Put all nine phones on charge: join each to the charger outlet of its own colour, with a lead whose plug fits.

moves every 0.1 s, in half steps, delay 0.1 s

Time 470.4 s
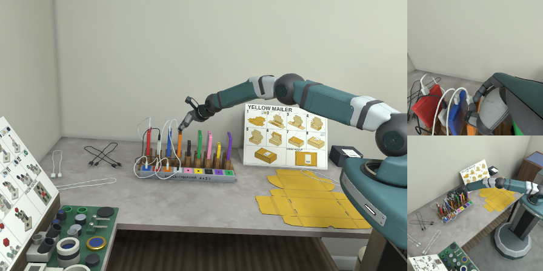C521 R488633601439579495502508600002t520533607i519556608m507545562e575558513

R504506501
R506506500
R504502501499500498500t500517490i503484490
R504498501499498496500
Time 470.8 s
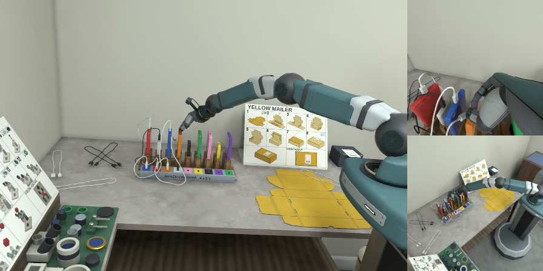C521 R489634601440580495503509600000t520539604i520550605m507545562e575557513

R504498499t501518489
Rt501520487i504483487
hold
Rt501520486
R500500500t501517488i504486489m500501499
Rt500513491i503490492m500501498
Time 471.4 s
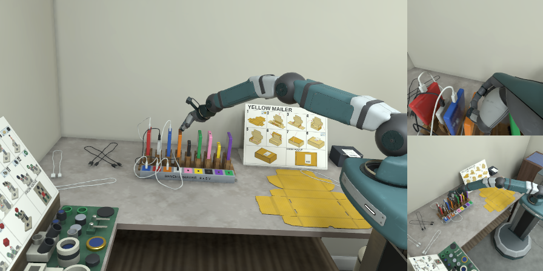C521 R490634601441581494502509600000t520540606i520549607m507545562e575557513

R500500492501496498500t500510493i502492494
R501498466508486491500t498501497i500502498m500499503
R502498443513476486500t497488500i498517501m500498508
R502498435514474483500t497479501i497525502m500498510
